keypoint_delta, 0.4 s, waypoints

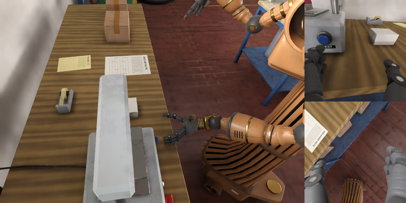R 278 542 1235, -40 91 10, 57 16 81, 126, tips 0 -75 145, 23 74 147, 0 74 147, -23 74 147. L 102 766 500, -97 24 0, 0 0 100, 126, tips 0 73 145, 23 -72 146, 0 -72 146, -23 -72 146. Camera 807, 3 76 65, 100 -4 0

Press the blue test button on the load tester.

R499500500 L471499494501501501499501501i500500500m500500500r500500500
